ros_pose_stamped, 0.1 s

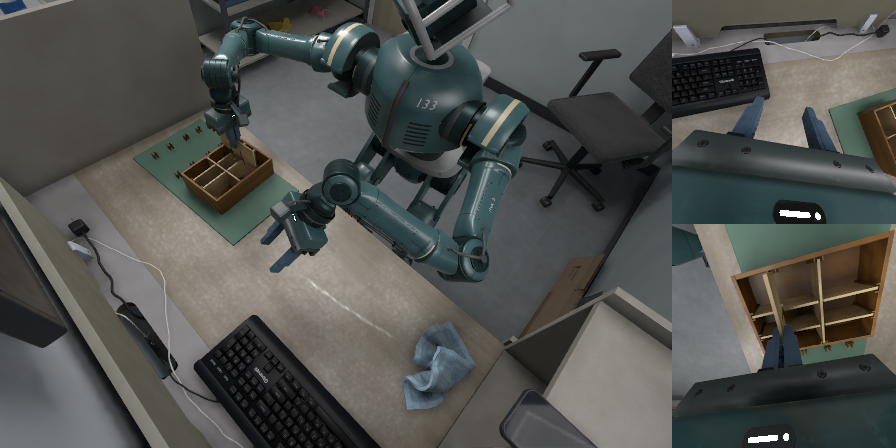R 375 -344 125, 0 0 -100, 100 3 0, 3. L 579 28 219, 56 -29 -77, -46 -89 0, 55. Base. Camera 767 301 812, -46 -32 -83, -65 76 6
right_pose: {position: {x: 0.3747, y: -0.3435, z: 0.1252}, orientation: {x: -0.695, y: -0.719, z: -0.001, w: 0.000}}
right_gripper: {position: 0.0031}
left_pose: {position: {x: 0.5786, y: 0.0283, z: 0.2187}, orientation: {x: 0.915, y: -0.222, z: 0.327, w: 0.081}}
left_gripper: {position: 0.0549}
base: {forward: 0.0000, left: 0.0000, turn_left: 0.000}

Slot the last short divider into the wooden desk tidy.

right_pose: {position: {x: 0.3748, y: -0.3435, z: 0.1161}, orientation: {x: -0.696, y: -0.718, z: 0.000, w: 0.000}}
right_gripper: {position: 0.0000}
left_pose: {position: {x: 0.5785, y: 0.0286, z: 0.2188}, orientation: {x: 0.915, y: -0.222, z: 0.327, w: 0.081}}
base: {forward: 0.0001, left: 0.0000, turn_left: 0.000}
